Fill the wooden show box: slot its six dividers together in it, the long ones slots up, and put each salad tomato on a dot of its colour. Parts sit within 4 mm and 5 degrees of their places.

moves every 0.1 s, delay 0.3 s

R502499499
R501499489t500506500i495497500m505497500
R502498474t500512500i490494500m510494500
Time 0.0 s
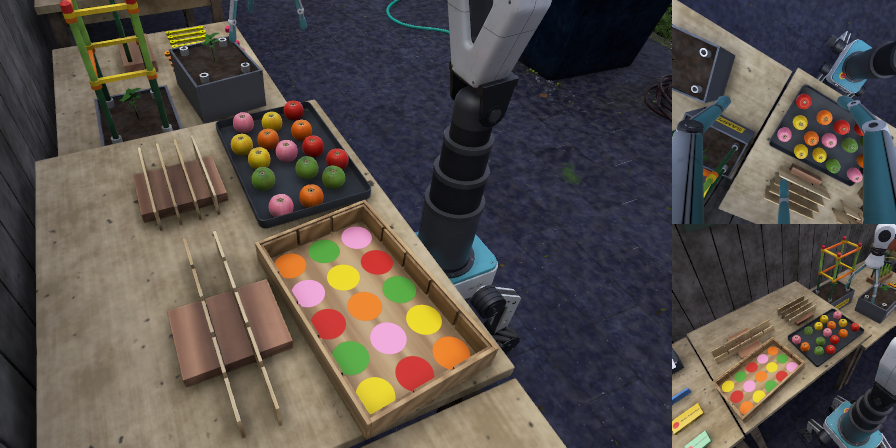C546 R459621535500600500539500408175t500404700i583548700m417548700e504534610

R502498469t500511500i490494500m510494500
R502499475t500511500i491495500m509495500
Rt500511500i490495500m510495500
Rt500511500i491495500m509495500
Rt500511500i491495500m509495500
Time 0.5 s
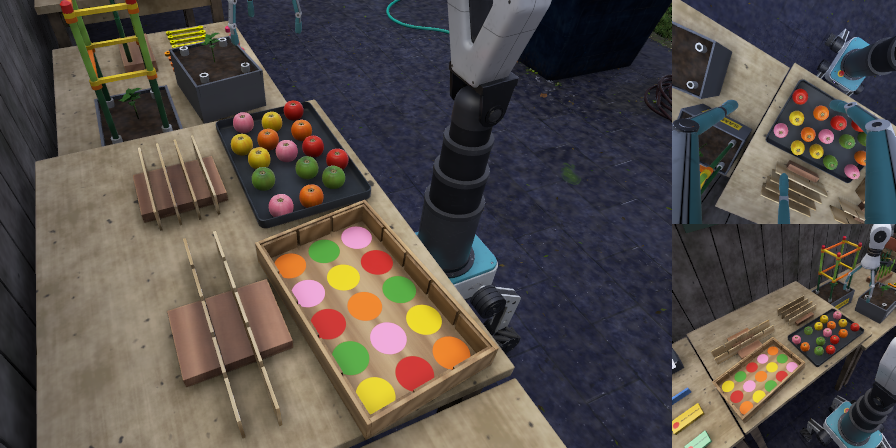C546 R459621528500600500539500408150t500419700i571541700m429541700e500528604

Rt500511500i491494500m509494500
Rt500511500i491494500m509494500
Rt500511500i490494500m510494500
R502498499t500511500i490495500m510495500
R503497499t500511500i490495500m510495500
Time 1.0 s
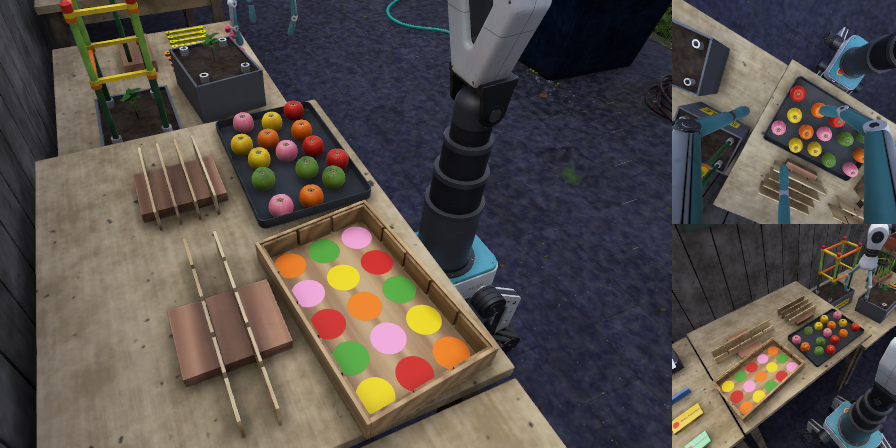C546 R459621527501600500539500408113t500438700i555531700m445531700e500528603

Rt500512500i490494500m510494500
Rt500512500i490494500m510494500
Rt500512500i490494500m510494500
Rt500512500i489494500m511494500
Rt500513500i489494500m511494500
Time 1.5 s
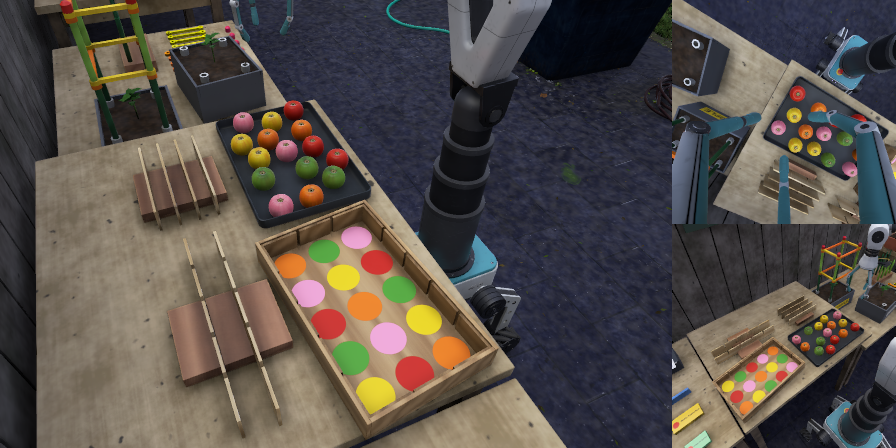C546 R459620527500600500539500408074t500458700i539522700m461522700e500527603

Rt500513500i489494500m511494500
Rt500506500i489493500m511493500
Rt500506500i495497500m505497500
Ri495497500m505497500
Rt500507498i493496498m507496498 B500501501
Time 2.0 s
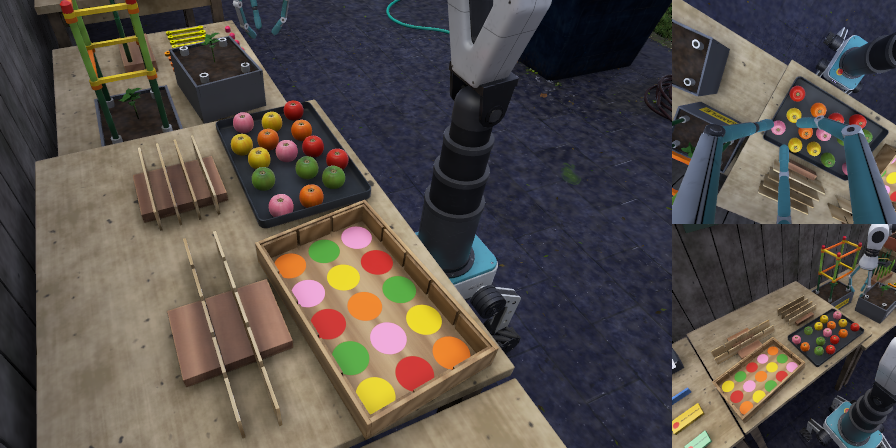C546 R459620527500600500539500408034t500478700i521512700m479512700e500527603

Rt500501500i498499500m502499500 B501504510
Rt500499500 B502509526
B502515543
Rt500499500 B502520556
B503523564
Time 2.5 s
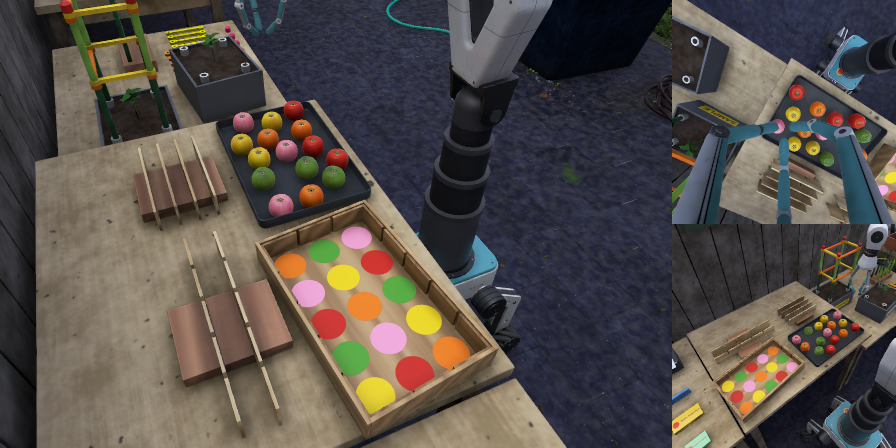C546 R458620522500600499542499409023t500482699i516509700m484509700e497527599

B504524568
B503523567
B503521561
B502517550
B502512535
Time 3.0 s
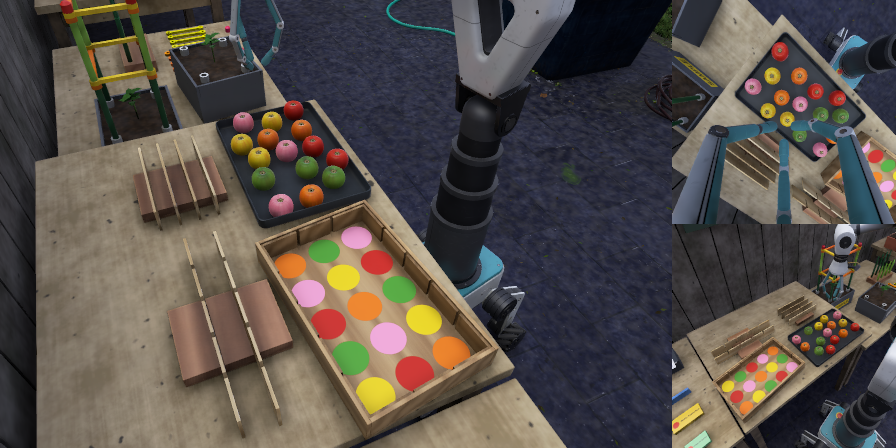C546 R460620480501600501562500421024t500481699i516509700m484509700e480527564

B501505518
hold
hold
hold
hold
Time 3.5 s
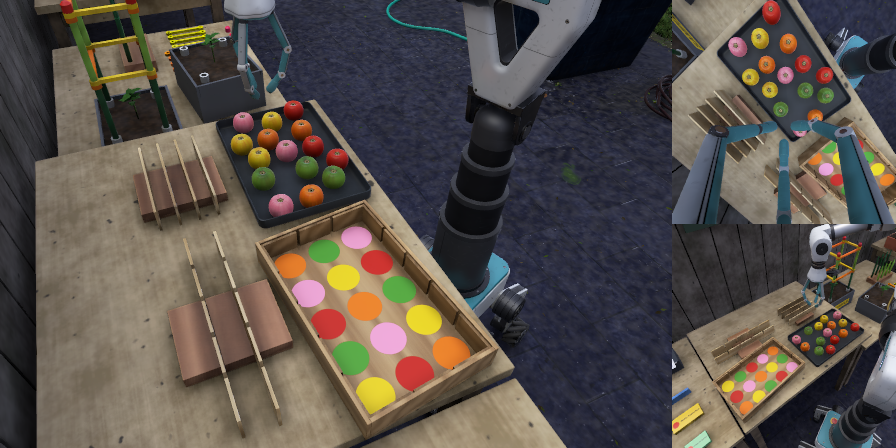C546 R465620461500600500570500429024t500481699i516509700m484509700e474528549

hold
hold
hold
hold
hold
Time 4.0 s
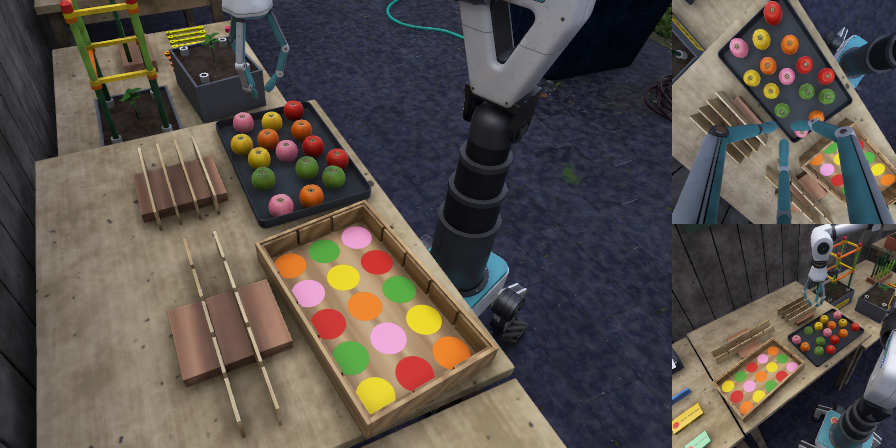C546 R464620462501600500570500429024t500481699i516509700m484509700e475527548

hold
R502502500e502500501
R502509500e505498497
R501518499e508499494
R501527499e508504492
R501531499e507509492
R501530500500500500500e505513494
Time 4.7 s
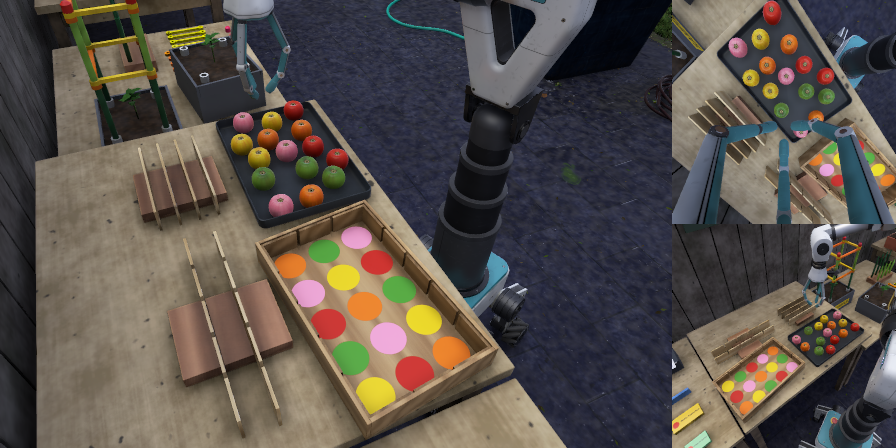C546 R464622462501600500570500429024t500481699i516509700m484509700e476526547

R501527500e504515495
R501526500e503517496
R501524500e503519497
R502524500e503519497
R502524500e503519497
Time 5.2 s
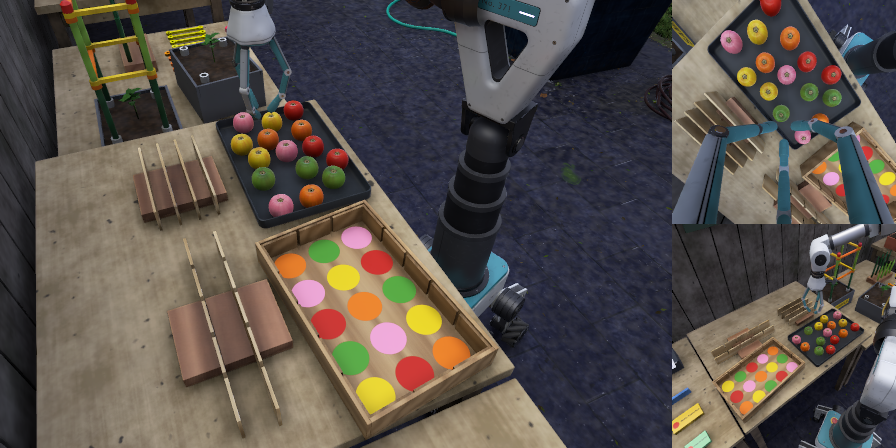C546 R464634462501600500570500429024t500481699i516509700m484509700e478530544

R502523500e505517497
R502518501e508516498
Re509508499
hold
hold
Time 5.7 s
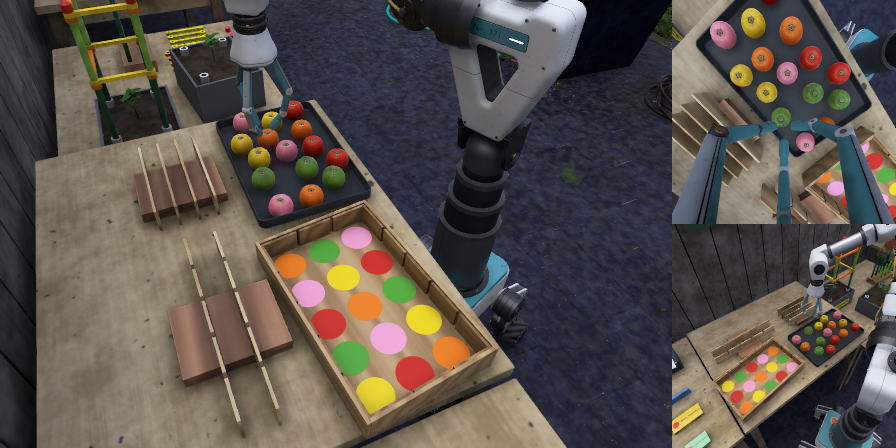C546 R464644462501600500570500429024t500481699i516509700m484509700e481536542

R502499500
hold
hold
hold
R500499501
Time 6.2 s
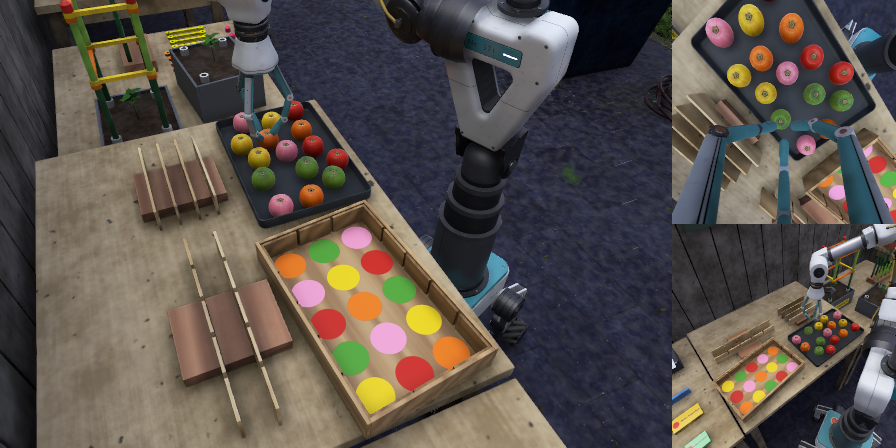C546 R464646462501600500570500429024t500481699i516509700m484509700e483536541

R498498503499499500500
R496497505498497500500
R493496507497495499500e500511517
R490496509496494499500e500514521
R487496511495492498500e500518525
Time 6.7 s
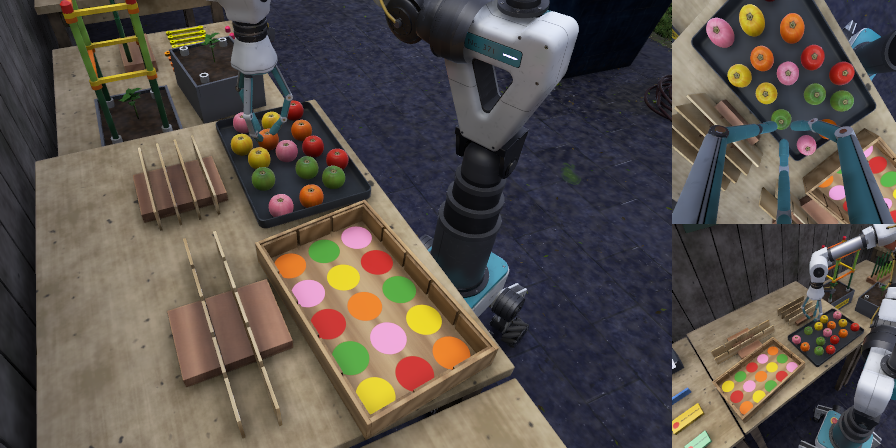C546 R464645463501600500571499429024t500481699i516509700m484509700e483537543

R486496513494491497500e499523530
R485497516493488497500e499528533
R485499517492486497500e498533535
R485501517490484496500e497539536
R486504516489481496500e496545536
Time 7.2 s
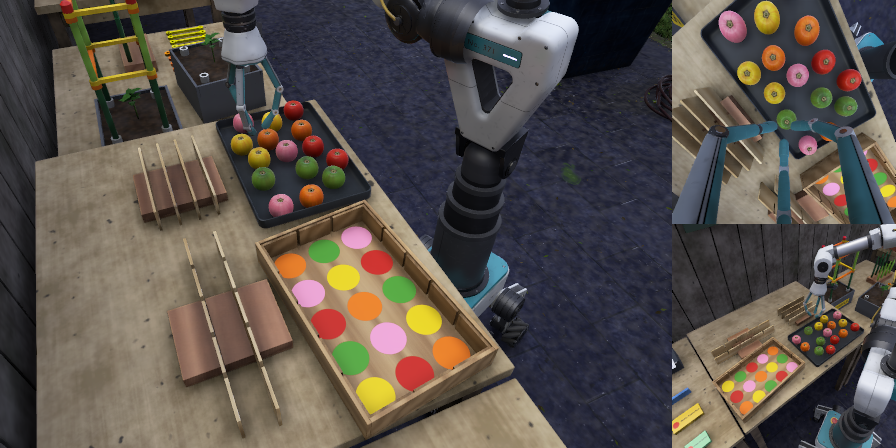C546 R459644467504600493578492438024t500481699i516509700m484509700e483543553

R487507514487479496500e495550534
R490511511486475496500e493556531
R493515507484472496500e491561527
R496519502483469497500e488567521
R499522495481466497500e485569513
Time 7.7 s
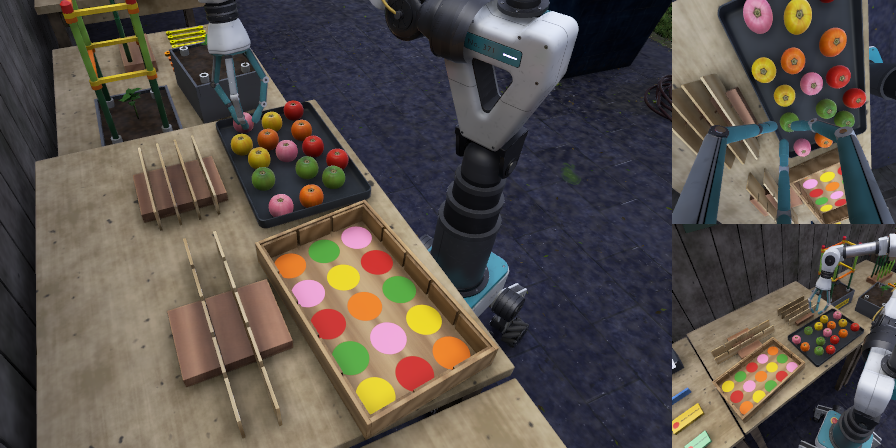C546 R453646472514597479590479462024t500481699i516509700m484509700e482560567

R503524488479463498500e482571504
R507525480478460499500e480572497
R512525471476457500500e476571486
R516524463474454502500e473568476
R520523455473451503500e471565465
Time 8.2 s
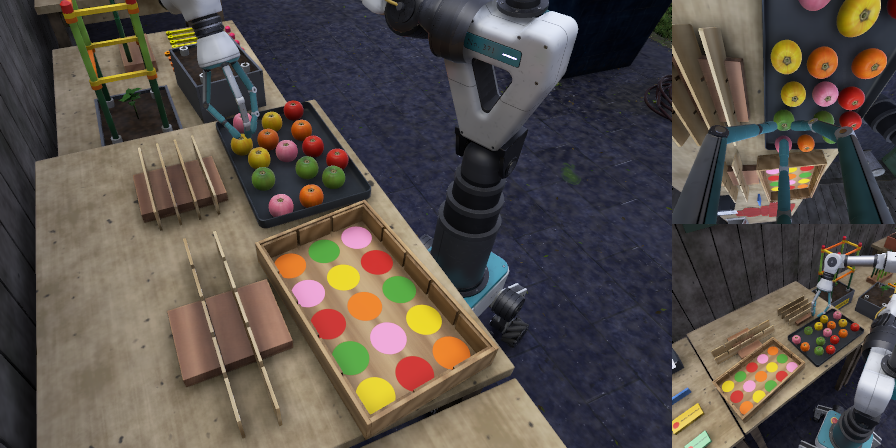C546 R453654470531588464595472513024t500481699i516509700m484509700e477587572

R524519449471449505500e470558456
R528515444470447506500e468550445
R531510441470445507500e468541437
R534506440469444508500e469532430
R536501440469443509500e470522423
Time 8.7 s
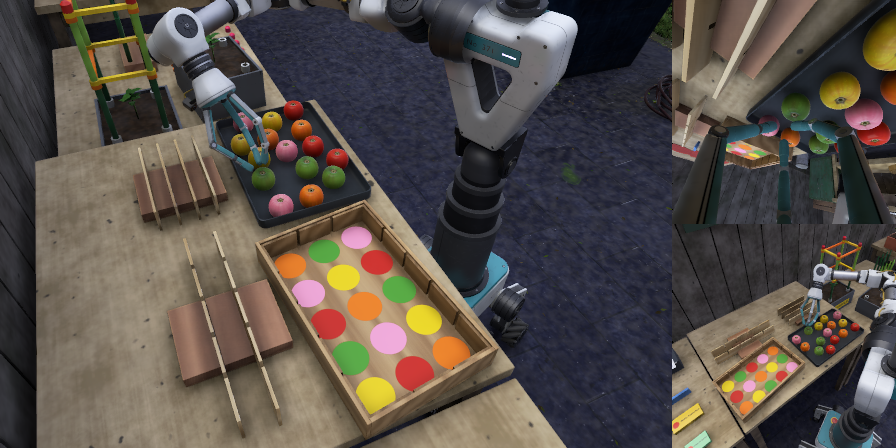C546 R462662452553576462565492575024t500481699i516509700m484509700e465612559

R537497441470443509500e473511421
R536493443471443510500e476500418
R533491445472444511500e480490416
R529491447474446512500e485482418
R522491448475449513500e491477421
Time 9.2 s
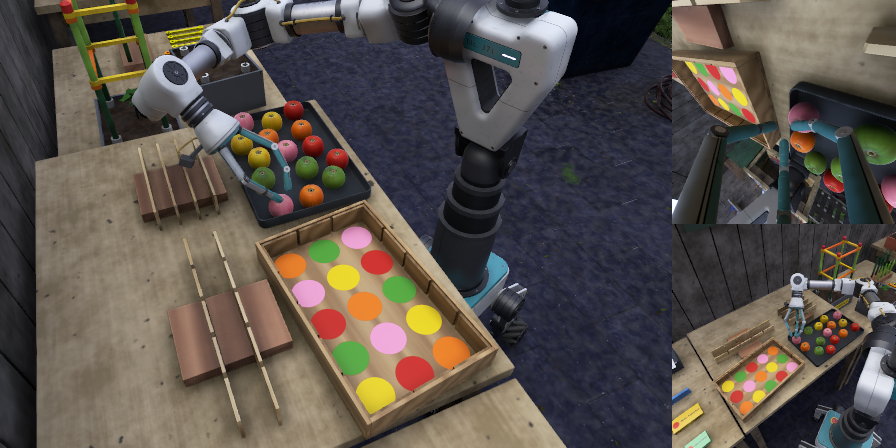C546 R476663430569570481494532594024t500481699i516509700m484509700e453620529

R515492447477452515500e496471423
R506493446478455517500e500466427
R499494445480459518500e504463432
R492494444481462520500e508462437
R486493445482465521500e511462443
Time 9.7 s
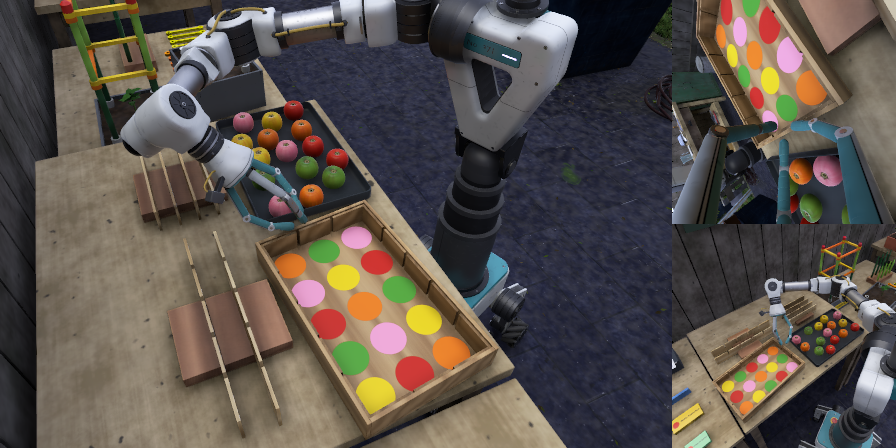C546 R483661410561579502432551552024t500481699i516509700m484509700e449611497

R482491446484467522500e515462448
R479489449486470522500e516465454
R478486452488473521500e518465457
R478485456490475520500e518470464
R479483461491478519500e517471468
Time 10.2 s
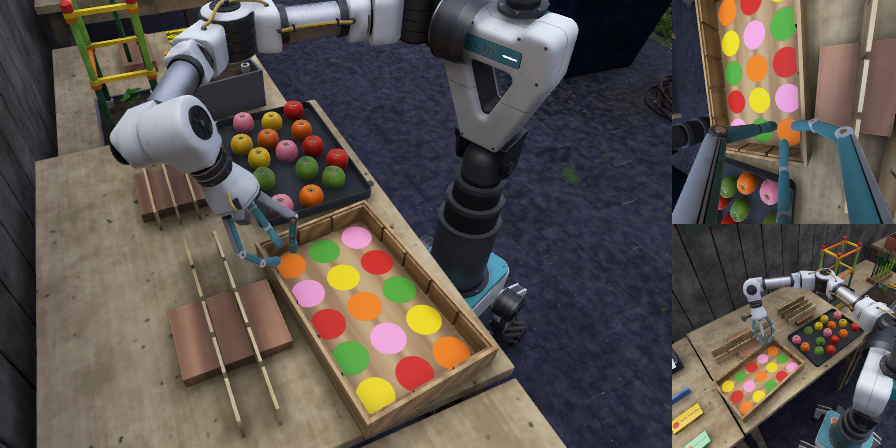C546 R476660389535594506406535502024t500481699i516509700m484509700e453596474

R481483466493480517500
R484484471495483515500
R486485477496486513500
R490487482497490510500
R494490488498493507500
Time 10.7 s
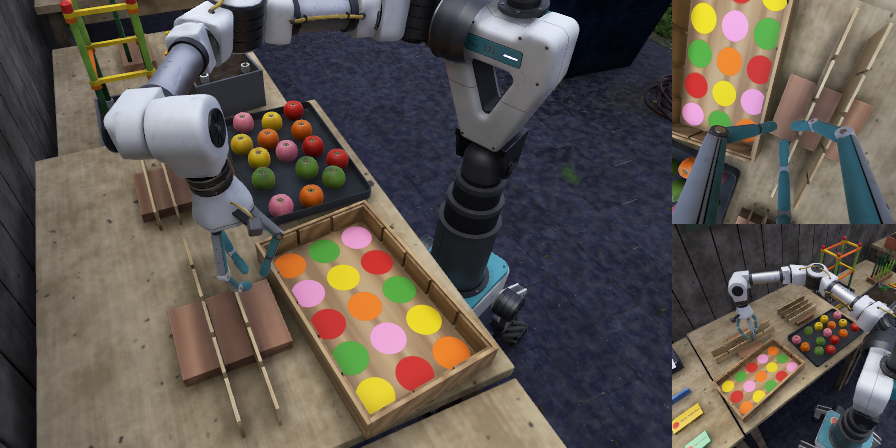C546 R465655374510599502405510470024t500481699i516509700m484509700e460585461

R496494493
hold
hold
hold
hold
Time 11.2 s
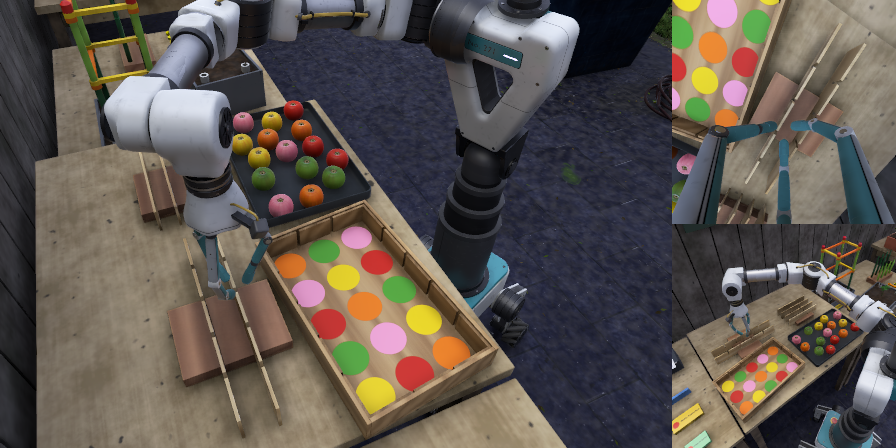C546 R461651368501600500408501461024t500481699i516509700m484509700e463582458

R502504500t500502500i497498500m503498500
R502510499i496498499m504498499
R503520498t500507498i491495497m509495497
R503527497t500501500i499499500m501499500
R503529496t500503499i496497499m504497499e500514497
R502528497t500499501i503502501m497502501e500513497
R502524498
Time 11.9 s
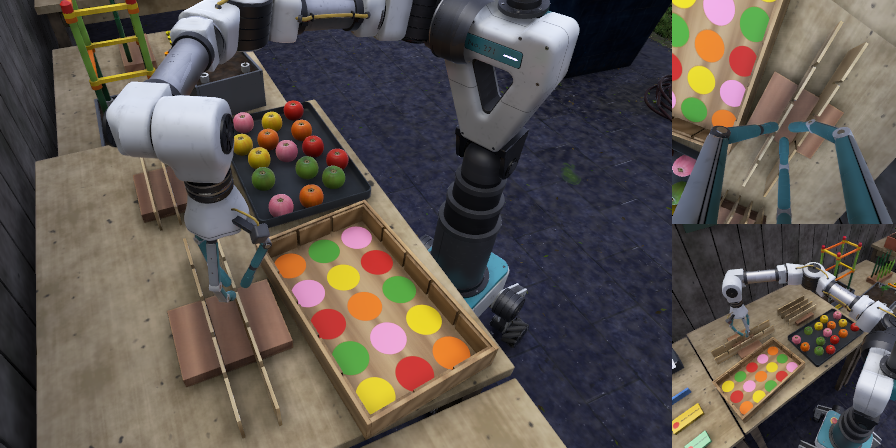C546 R462655368500600500408501461011t500486698i510506698m490506698e462585457

R502521499
R502517500
R501514500
hold
R501504500
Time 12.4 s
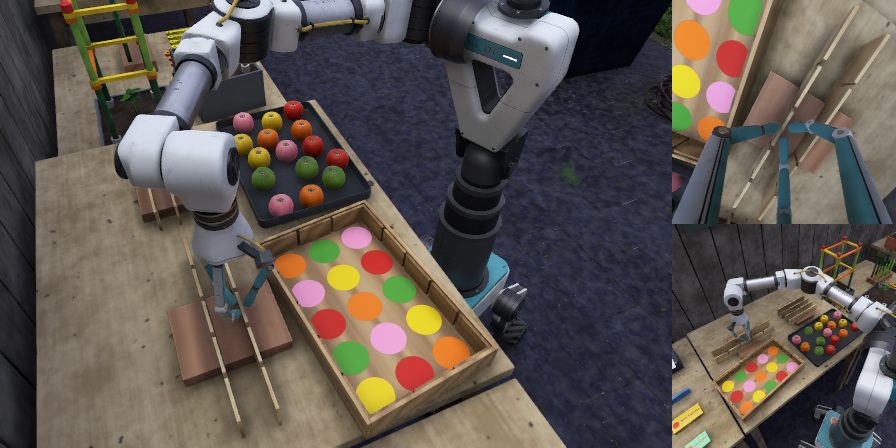C546 R462666367500600500408500461016t500485699i512507699m488507699e462589456

hold
Rt500502500i499499500m501499500
Rt500504500i497498500m503498500
Rt500504500
Rt500505500i497498500m503498500
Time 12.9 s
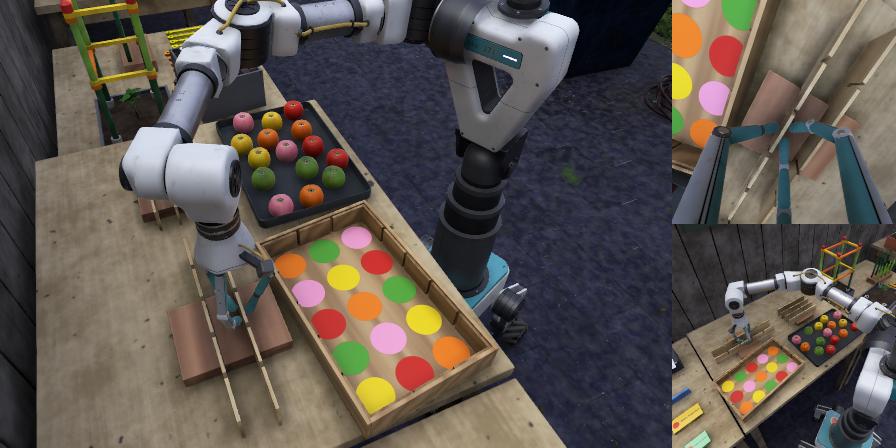C546 R462669367500600500408501461016t500485699i512507699m488507699e462590456

Rt500501500i497498500m503498500
Rt500499500i497498500m503498500
Ri501500500m504498500
Ri502501500m504498500
Rm504497500
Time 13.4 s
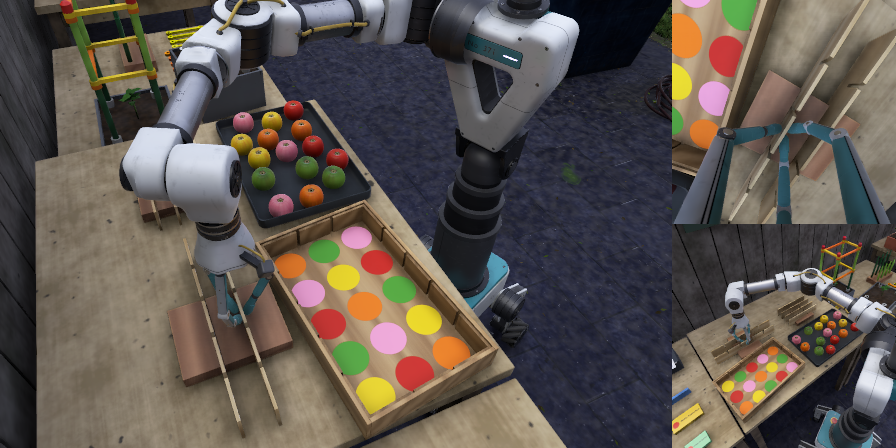C546 R462669367500600500408501461007t500489700i508505699m492505699e462590456

Rt500502499i499499499m501499499
Rt500506498i493496498m505496497
Rt500510497i488493496m510493495
Rt500510496i489494496m510493495
Rm510493495
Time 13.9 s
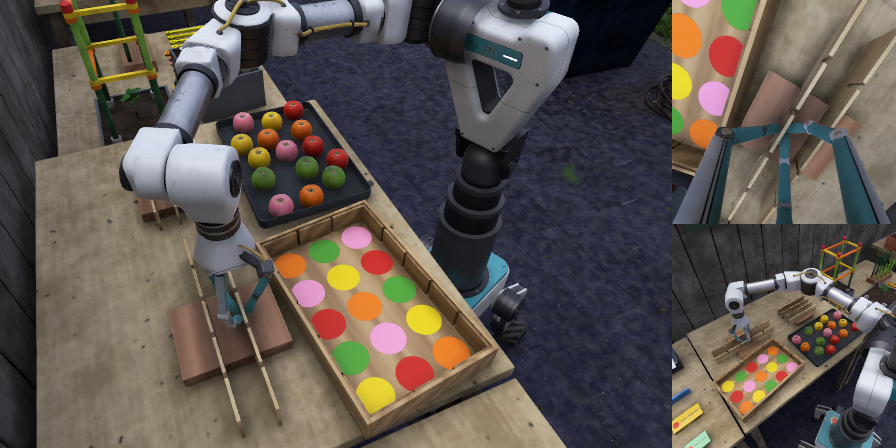C546 R462669367500600500408500461005t500488699i509505699m495504699e462590456

Rt500509497i491494496
hold
hold
R501491501t500514495i485491493m516490492
R501484501t500516494i483490492m518488491
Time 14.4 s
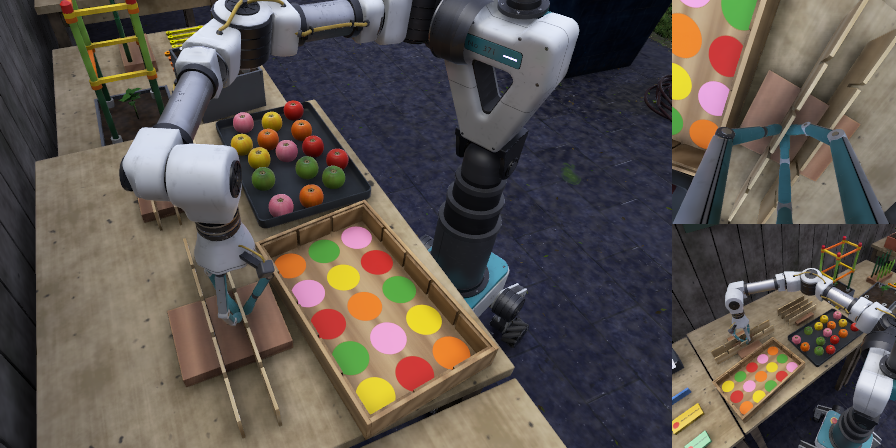C546 R462669367500600500408500461002t500490699i505504698m496504699e462590456

R502476500i483489492
R503471501m518488491
R508465502
R516460504500499500500
R533464508500498500500
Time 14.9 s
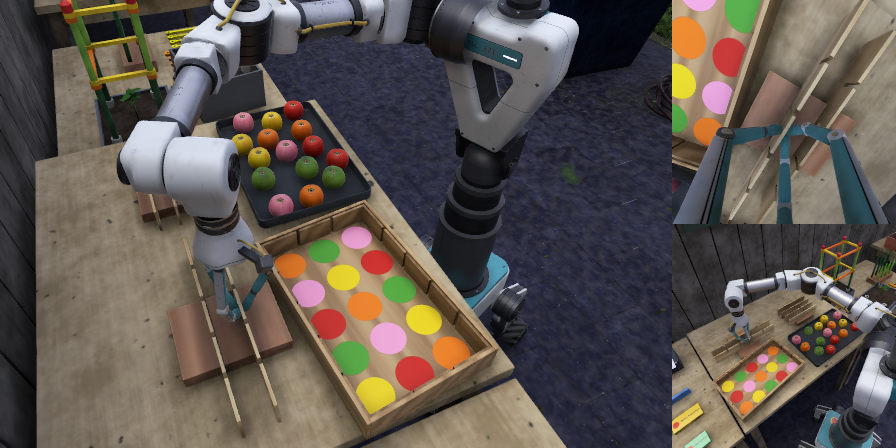C546 R462665367500600500408500461001t500491699i505503698m497503698e462587456

R549474512500497500500
R563485515500496500500
R569493517500496500500e501490502
R572496518500496500500
R573498519501496500500
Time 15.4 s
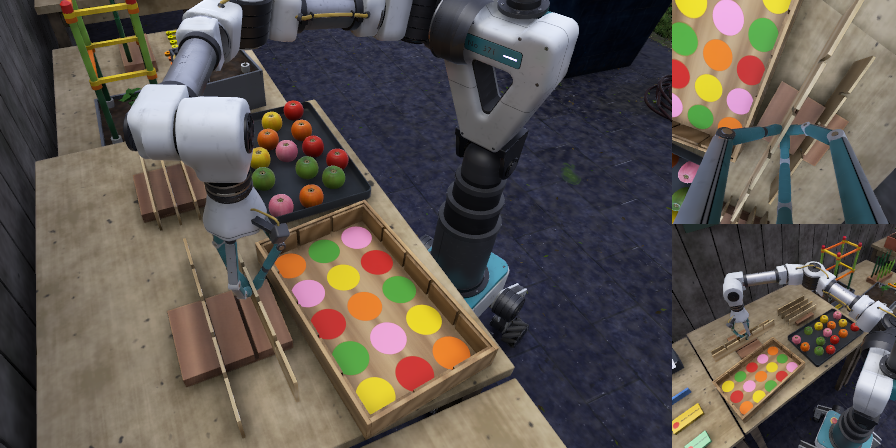C546 R472652369500600500409500459001t500491699i505503698m497503698e462581459

R574499519501496500500
R572500518500496500500
R566500517
R558500515500497500500
R545501512e508497489
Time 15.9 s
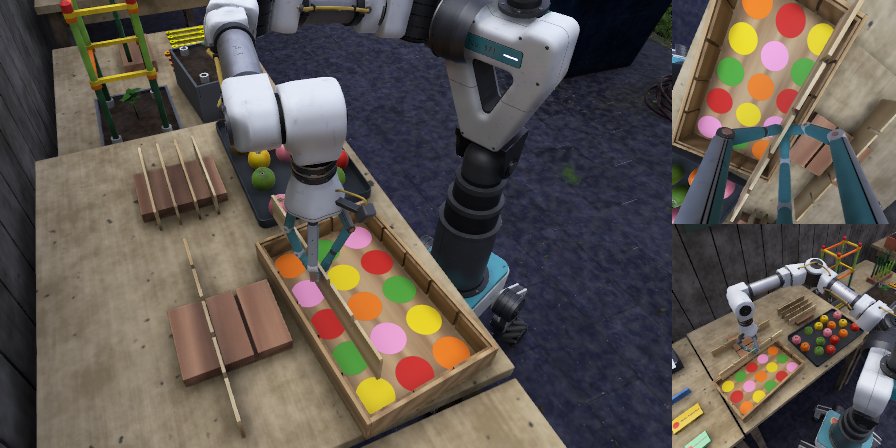C546 R500651376499600500411500454001t500491699i505503698m497503698e464577457

R532501508501498499500e506497492
R522502505
R516504504
R511506502
R507508502
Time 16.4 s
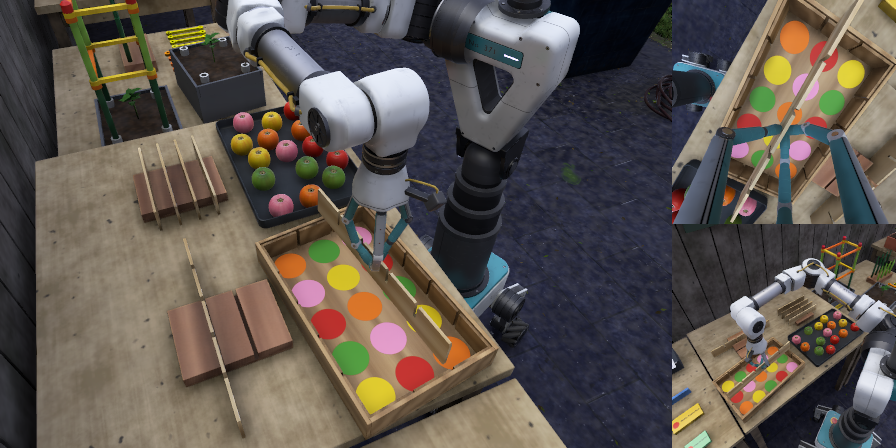C546 R519652381499600500413499451001t500491699i505503698m497503698e468575453

R503507501
R502505501
R501503500
hold
hold
